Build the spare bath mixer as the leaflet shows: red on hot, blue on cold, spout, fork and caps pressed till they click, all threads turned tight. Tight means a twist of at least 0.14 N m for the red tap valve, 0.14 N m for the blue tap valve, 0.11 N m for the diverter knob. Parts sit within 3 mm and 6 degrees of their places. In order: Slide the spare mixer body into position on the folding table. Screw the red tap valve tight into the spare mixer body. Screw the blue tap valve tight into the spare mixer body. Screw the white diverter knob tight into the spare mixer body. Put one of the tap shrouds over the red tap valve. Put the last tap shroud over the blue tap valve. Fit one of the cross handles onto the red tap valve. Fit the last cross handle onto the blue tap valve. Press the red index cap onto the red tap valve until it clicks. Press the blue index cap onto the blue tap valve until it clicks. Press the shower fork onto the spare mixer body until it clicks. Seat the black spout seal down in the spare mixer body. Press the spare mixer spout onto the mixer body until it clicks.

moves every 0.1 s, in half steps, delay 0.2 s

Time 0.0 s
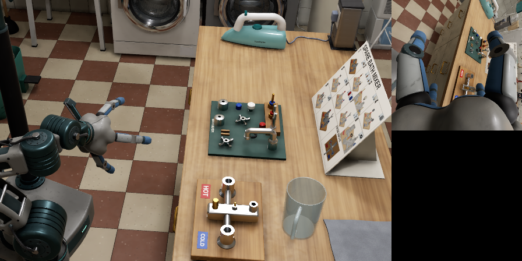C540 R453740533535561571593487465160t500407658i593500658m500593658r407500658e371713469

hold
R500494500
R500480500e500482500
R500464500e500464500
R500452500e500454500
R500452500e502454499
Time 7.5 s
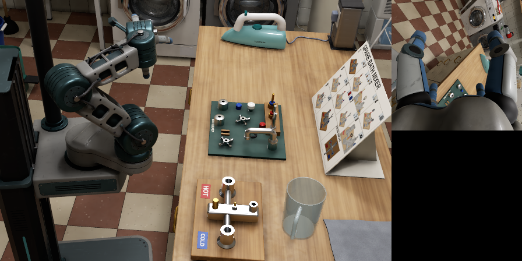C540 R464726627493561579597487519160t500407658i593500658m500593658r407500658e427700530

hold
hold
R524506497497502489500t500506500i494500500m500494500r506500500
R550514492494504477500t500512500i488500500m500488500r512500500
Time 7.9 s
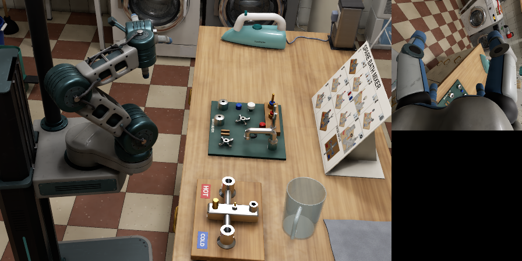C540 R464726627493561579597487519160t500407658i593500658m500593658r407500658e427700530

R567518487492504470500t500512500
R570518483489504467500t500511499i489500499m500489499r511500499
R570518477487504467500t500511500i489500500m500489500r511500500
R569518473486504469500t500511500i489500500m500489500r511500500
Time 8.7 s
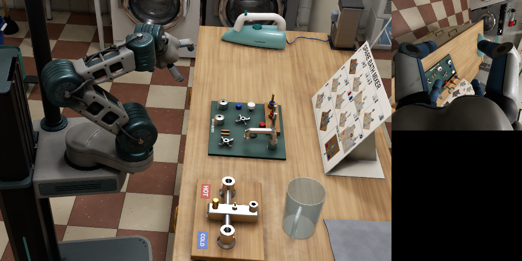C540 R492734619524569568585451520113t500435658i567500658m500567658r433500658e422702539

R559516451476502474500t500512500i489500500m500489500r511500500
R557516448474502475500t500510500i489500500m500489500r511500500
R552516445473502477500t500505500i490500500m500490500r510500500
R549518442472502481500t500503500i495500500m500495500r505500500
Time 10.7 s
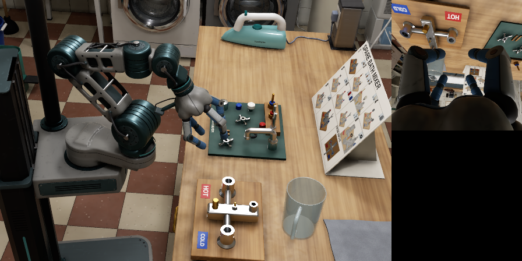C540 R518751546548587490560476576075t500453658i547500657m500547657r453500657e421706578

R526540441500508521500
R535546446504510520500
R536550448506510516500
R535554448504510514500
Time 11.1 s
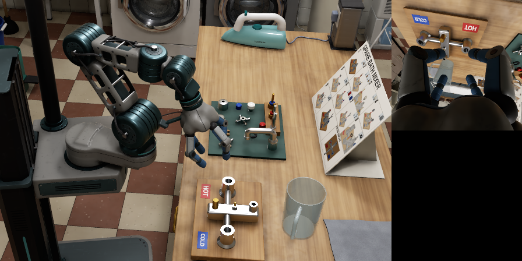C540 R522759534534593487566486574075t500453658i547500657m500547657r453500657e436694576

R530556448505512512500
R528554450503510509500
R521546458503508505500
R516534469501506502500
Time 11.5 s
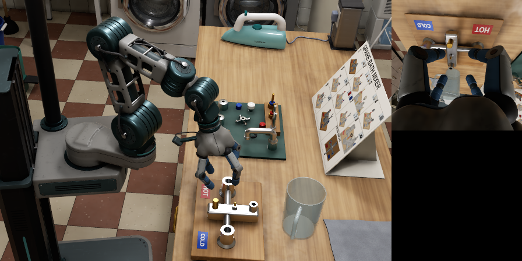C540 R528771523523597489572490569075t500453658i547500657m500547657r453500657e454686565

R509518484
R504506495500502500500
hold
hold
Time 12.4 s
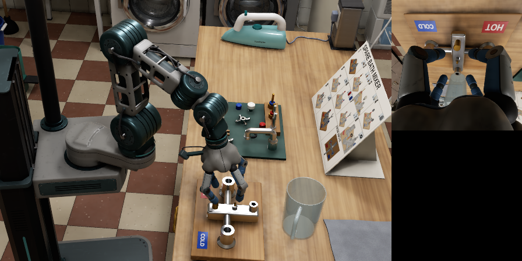C540 R531778519522597489574491566075t500453658i547500657m500547657r453500657e461684560

R502552499
R500558500
R500550500
R500532500
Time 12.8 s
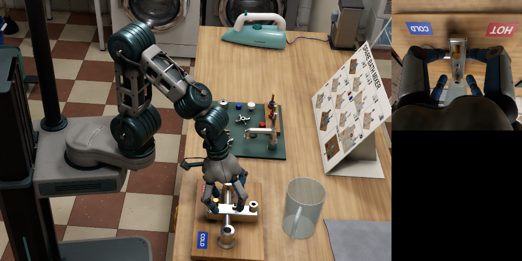C540 R532789518521597489574491566075t500453658i547500657m500547657r453500657e468684556

R499516502
hold
hold
Rt500505500i495500500m500495500r505500500
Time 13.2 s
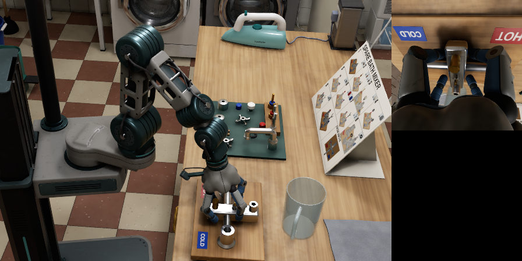C540 R531795518522597489574491566075t500453658i547500657m500547657r453500657e470684554

hold
Rt500505500i495500500m500495500r505500500
Ri495500500m500495500r505500500
R500500500t500500499i495500500m500495500r499500500
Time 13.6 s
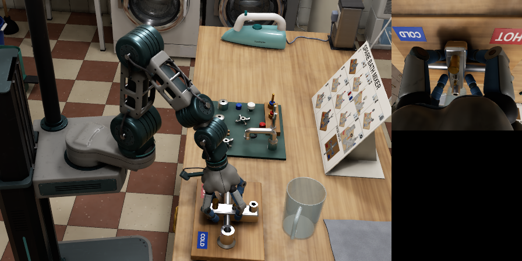C540 R531795518522597489574491566067t500457658i543500657m500543657r456500658e470684554

Ri495500500m500495500r499500500
Rt500502500i499500500m500499500r502500500
Rt500512497i486500495m500486495r518500495
Rt500521493i472500489m500472489r532500488
Rt500526490i462500482m500463482r540500482
Rm500464483r538500483
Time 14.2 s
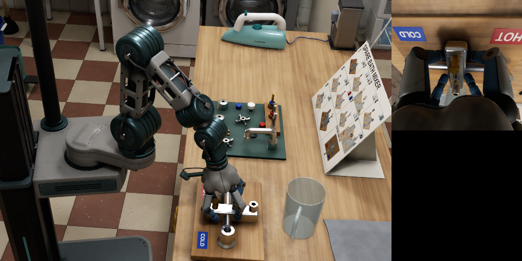C540 R531795518522597489574491566060t500460657i539500657m500539657r459500657e470684554

Ri464500483
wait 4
R500496500
hold
hold
R497496503
R492496506
R482496511
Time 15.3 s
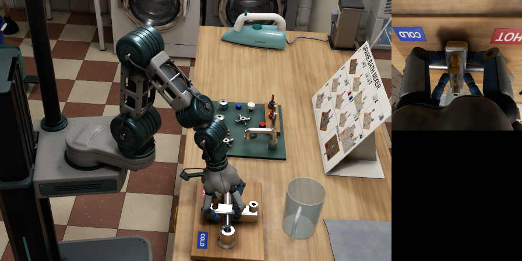C540 R531795518522597489574490566057t500461656i538500657m500537657r460500657e470684554

R472496517
R464496523
R461496524
R468496522e487500536
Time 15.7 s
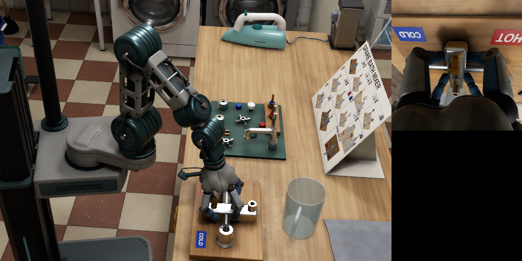C540 R529795520523597489574490566056t500461656i538500657m500536657r459500657e467684556

R476496516e502500542
R484496512e504500528
R492494506t500518494i473500489m500474489r529500489
Rt500506498i490500497m500491497r510500497
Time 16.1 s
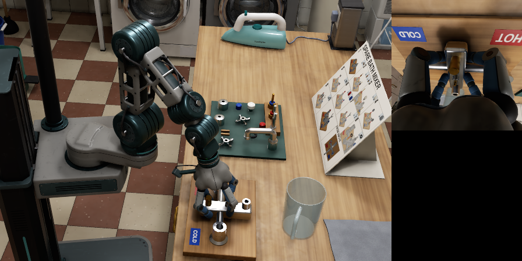C540 R526795522523597489575490566056t500461656i538500657m500536657r459500657e467684561

R497494503t500499500i501500500m500501500r499500500
Rt500497500i503500500m500503500r497500500
Rt500495500i505500500m500505500r495500500
Rt500497500
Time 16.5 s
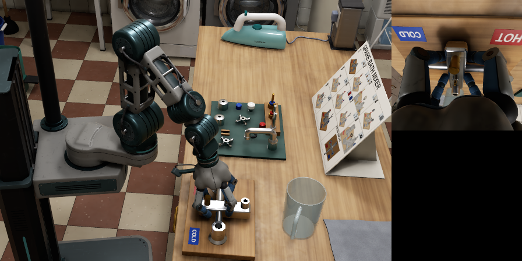C540 R526795522522597489575490566061t500458657i540500657m500539657r457500658e467684561

Rt500498500
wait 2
R498500499i502500500m500503500
hold
Rt500499501i502500500m500503501
hold
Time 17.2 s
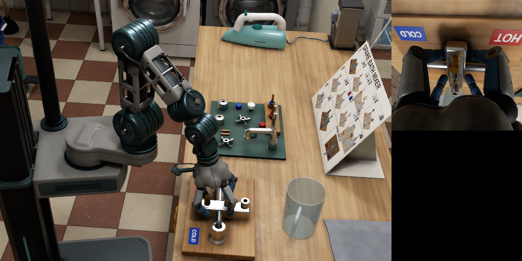C540 R525794522522597489574491566071t500455657i545500657m500545657r453500658e467684562

R500496500i501500500
R502472501m500501500
R505444506498498499500t500506500i494500500m500494500r506500500
R510422522497494495500t500512500i488500500m500488500r512500500
R518412543494490492500t500512500m500488500r512500500
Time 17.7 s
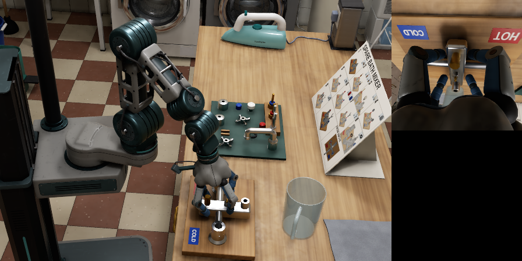C540 R526788522522597489574491567071t500455658i545500657m500545658r454500658e463684565

R530416566492482485500t500512500i488500500m500488500r512500500
R541430585491474481500t500504499i495500499m500494499r506500499
R547454600492466479500t500511496i483500494m500483494r517500494
R552476605492460479500t500503499i496500499m500496499r504500499
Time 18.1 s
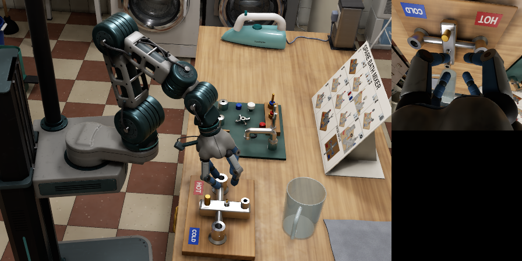C540 R532771535533593487564488576043t500469658i532500657m500531658r468500658e449687576

R553490608493456483500t500511496i485500494m500485494r515500494
R555498610491452487500t500497502i504500503m500505503r496500503
R555500610490450493500t500504499i493500498m500492498r508500498
R555500610487450496500t500494503i508500504m500508504r493500504
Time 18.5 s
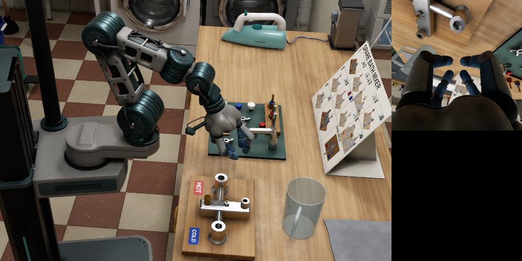C540 R543768559548588494536486592024t500477655i521500653m500520654r479500654e445689578

R555500610487450496500
R555500610485448493500
R555500608485448493500
R555500608485450493500
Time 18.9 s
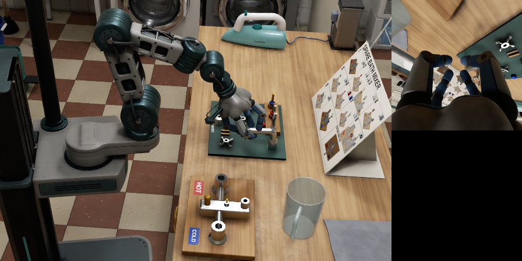C540 R554768583551586504499496600036t500472657i527500657m500527657r473500657e453686578

R556500611484452499500r499500500
R556498611484454506500
R554500604482458518500
R551500595483464528500
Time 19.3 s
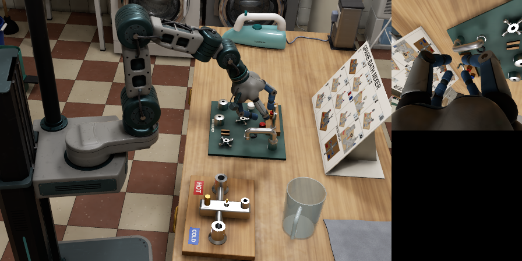C540 R565768607548587511464508593037t500471657i528500657m500528658r472500658e469684583

R548498583483472535500
R543500573485478537500
R537506565487482536500
R533512556488486534500
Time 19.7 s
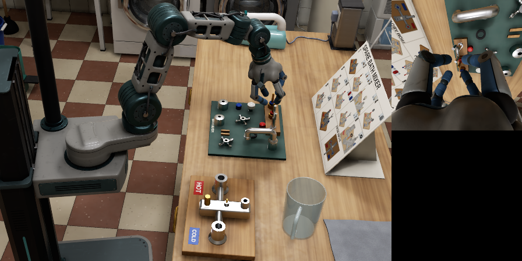C540 R574768625523597507442508581037t500471657i528500657m500528658r472500658e493691595

R525520541489490528500
R519528529494494521500
R511520514
R506506502499500502500
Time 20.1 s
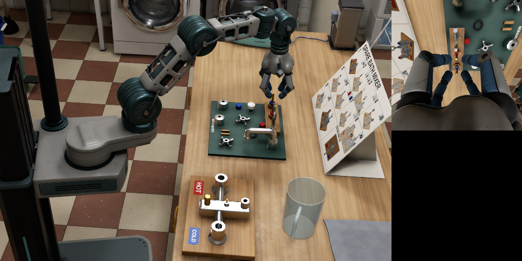C540 R578772635501600500435501576037t500471657i528500657m500528658r472500658e511707606

hold
hold
hold
hold
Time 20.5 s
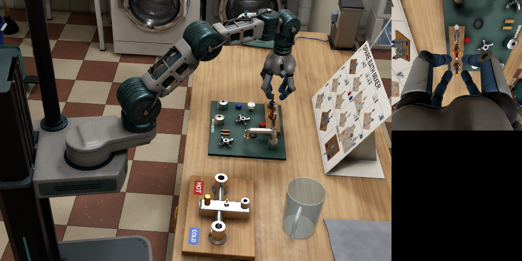C540 R579773635500600500434500575037t500471657i528500657m500528658r472500658e512709607

R499518498
R499536496
R502544494
R502544494
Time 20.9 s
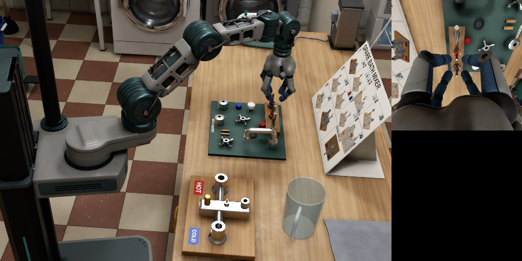C540 R579777635500600500434500576037t500471657i528500657m500528658r472500658e512709607

R499552498
R500560500
R500556500
R501546498
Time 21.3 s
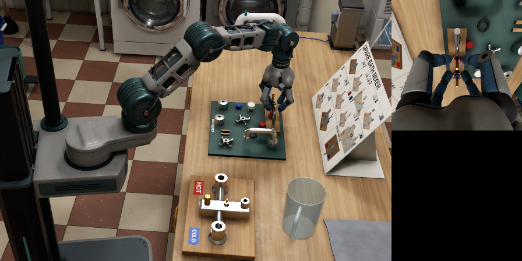C540 R579788634500600500434500576037t500471657i528500657m500528658r472500658e513710607

R498534499
R500524500
R500514500
hold
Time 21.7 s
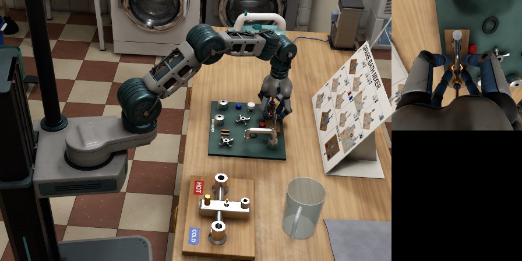C540 R579796634500600500435500576037t500471657i528500657m500528658r472500658e515712607

hold
Rt500505500i496500500m500495500r505500500
hold
Rt500505500i495500500m500495500r505500500
Rt500505500i495500500m500495500r505500500
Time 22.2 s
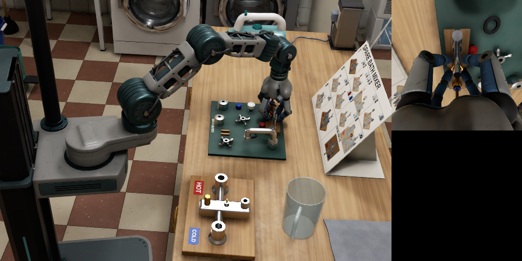C540 R579796634500600500434500576034t500474658i527500657m500526658r473500658e515712607

Rt500505500i495500500m500495500r505500500
Rt500505500i495500500m500495500r505500500
Rt500501500i495500500m500499500r501500500
Rt500503498i495500498m500494497r506500497
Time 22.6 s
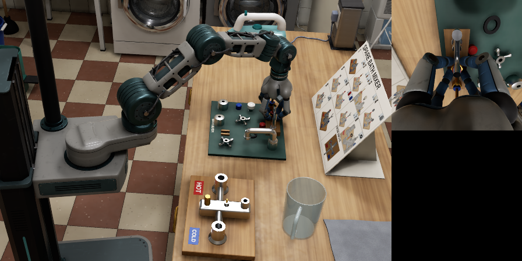C540 R579796634500600500434500575023t500480658i521500658m500522658r479500658e515712607

Rt500509495i487500493m500485493r514500493
Rt500514492i480500488m500478488r522500488
Rt500515493i479500488m500477488r523500488
Rt500514493
hold
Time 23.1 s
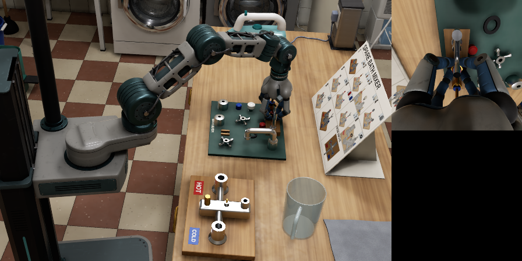C540 R579796634500600500434500576020t500481656i519500657m500520657r480500657e515712607

hold
R500480500
R500454500
R500426500
R499410498
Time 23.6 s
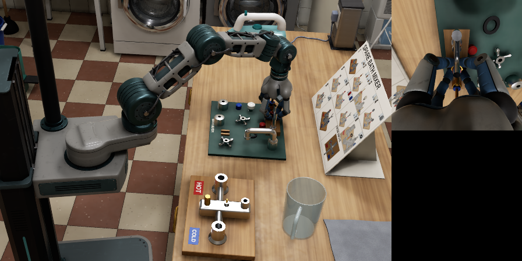C540 R579794634500600500435500576019t500481656i519500657m500520657r480500657e514711607

R491402487501502490500
R479408473501504477500
R468432455502508467500e398412469
R461462442503512461500
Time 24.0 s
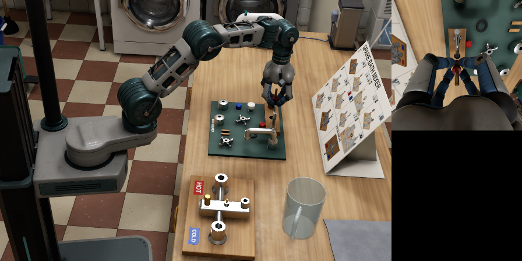C540 R578775632506600500435503576019t500481656i519500657m500520657r480500657e505701603

R456486432504516459500
R450496424508520461500
R444502410513524462500
R438504400520528468500
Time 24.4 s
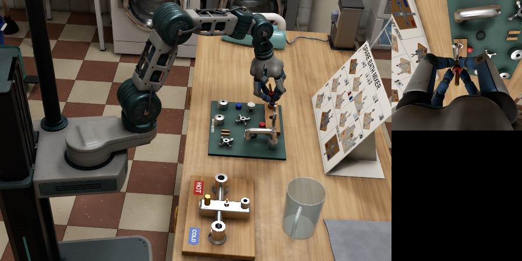C540 R571768620534594502446517582019t500481656i519500657m500520657r480500657e481686592

R434502394522532482500
R434500392524532497500
R434500392524532505500
R435502391522534511500
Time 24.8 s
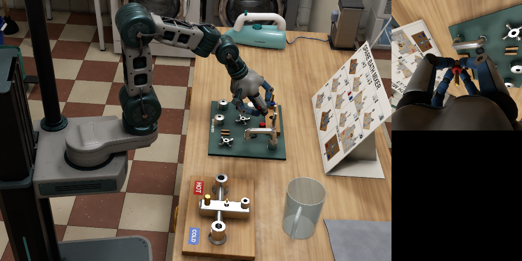C540 R559768598552585506468513594019t500481656i519500657m500520657r480500657e458685579

R436500393520536516500
R437500396516534524500
R441500399511532533500
R446500402506528542500
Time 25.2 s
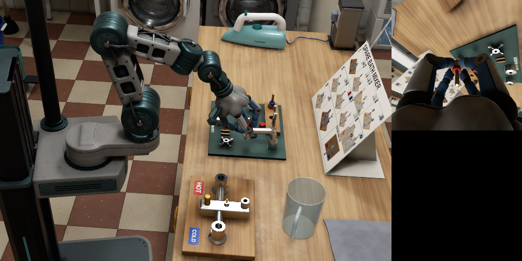C540 R546768576547588507493496600019t500481656i519500657m500520657r480500657e446688574

R454502411503524545500
R458510418499520546500
R463528430497516543500
R469544445497512537500
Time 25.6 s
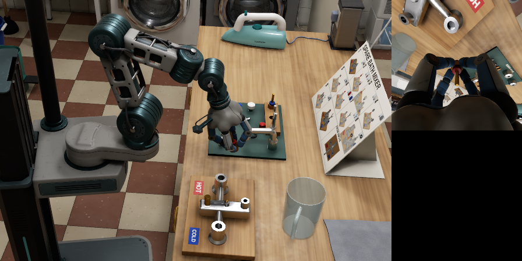C540 R534769555523597503514493599019t500481656i519500657m500520657r480500657e454686570

R479548465497506524500
R491542483497502511500
R495524494498500506500
R498508499t500513494m499478488r522500488
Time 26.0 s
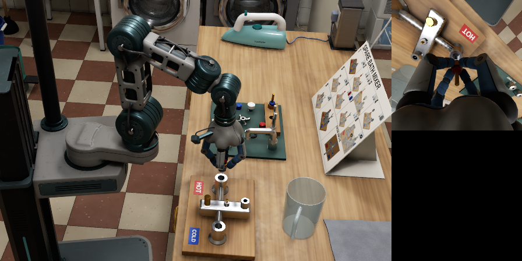C540 R528778545501600501522499597019t500481656i519500657m500520657r480500657e465684565

hold
hold
hold
hold
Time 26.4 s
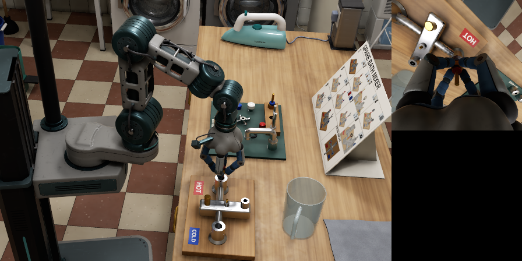C540 R528780545500600500522500597019t500481657i519500657m500520657r480500657e466684565

R500502500
R500506500
R500510500
R500512500
R500512500
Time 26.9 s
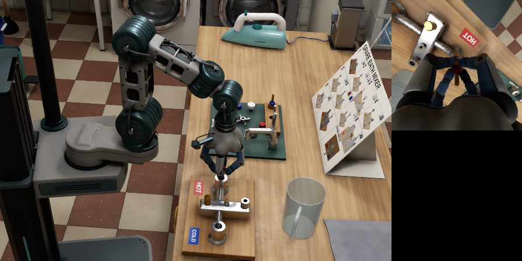C540 R528781545500600500522500598019t500481657i519500657m500520657r480500657e466684565

R500510500
R500510500
R500508500
hold
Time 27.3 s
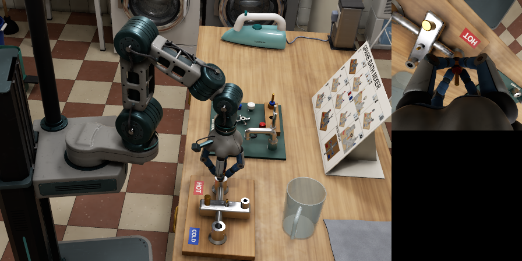C540 R528783545500600500522500598019t500481657i519500657m500520657r480500657e468684564

R498500499
hold
hold
R498498499500546500500
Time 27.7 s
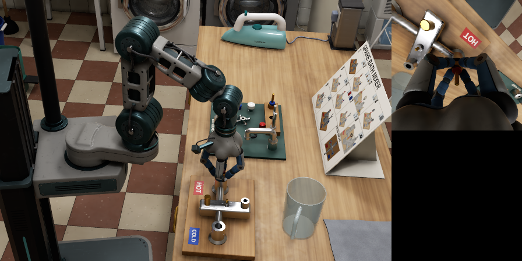C540 R528784545500600500522500598019t500481657i519500657m500520657r480500657e468684564

R498498501500592500500
R499500502500612500500t500512494m499478488
R499500502499612502500m499478488
R499498502499612502500m499478488
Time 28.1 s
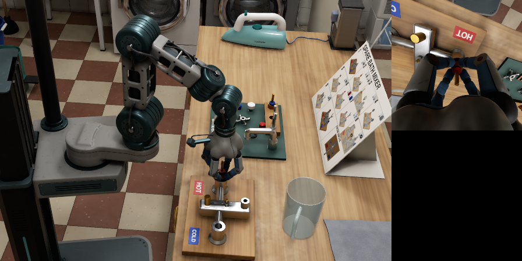C540 R528784545500600500568500573019t500481657i519500657m500520657r480500657e469684567

R499498502500612500500m499478488
R499498502500612500500m499478488
R500498500500612500500m499478488
R499500502500612500500i479500488m499478488
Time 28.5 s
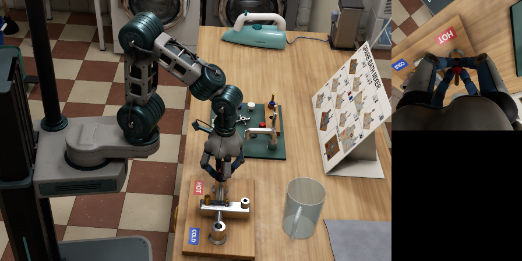C540 R528784545500600500600500500020t500481657i519500657m500520657r480500657e470684571

R499498502500612500500m499478488
R499498502500612500500m499478488
R500498500500612500500m499478488
R500498500500610500500m499478488
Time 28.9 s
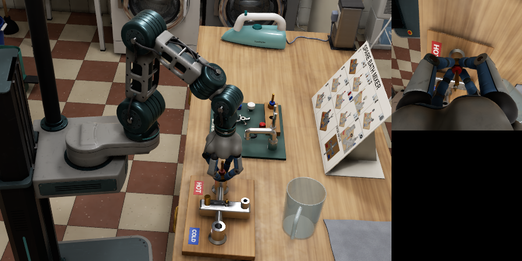C540 R528784545500600500568500427020t500481657i519500657m500520657r480500657e472684575

R500498500500610500500m499478488
R500498500500612500500m499478488
R500498500500612500500m498478488
R500498500500612500500m498478488
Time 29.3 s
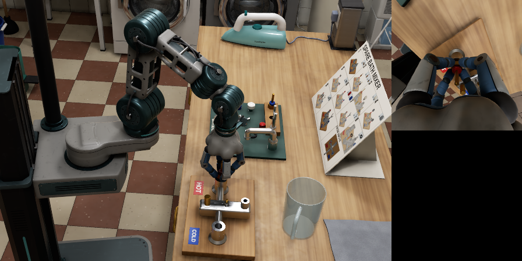C540 R529784545500600500494500400020t500481657i519500657m500520657r480500657e474685577

R500498500500612500500m498478488
R500498500500612500500m498478488
R498498499500612500500m498478488
R498498499498612499500m498478488
